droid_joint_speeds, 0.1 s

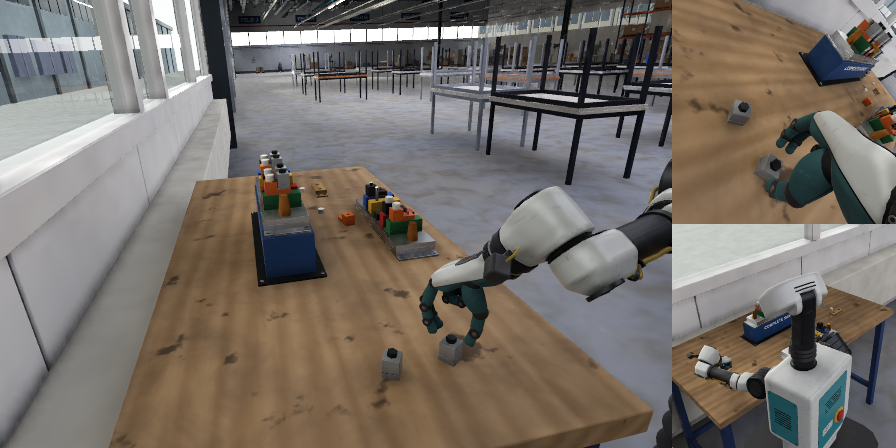R joints 45 -11 44 -44 -79 76, 628 -210 936, 0 0 -100, 43 -90 0, 41, tips 15 19 125, 24 75 125, 6 75 125, -10 41 66, -22 39 59. Torso joints 448. Base. Camera 978 214 1327, -34 -86 -37, -92 38 -4

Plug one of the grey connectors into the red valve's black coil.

[0.01, 0.02, -0.21, -0.02, 0.16, 0.14, 0.57, 0.000, 0.000, 0.000, 0.000, 0.000, 0.000, 0.000, 0.000, 0.000, 0.000, 0.000, 0.000, 0.000, 0.000, 0.000, 0.000, 0.000, 0.000, 0.00]
